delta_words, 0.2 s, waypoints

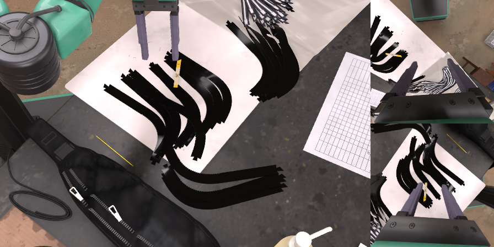R -73 594 543, 0 95 -31, -100 3 9, 50. L -85 529 774, 0 100 0, -15 0 99, 80. Camera 704, -3 85 53, 100 4 0

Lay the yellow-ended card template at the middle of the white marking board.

done
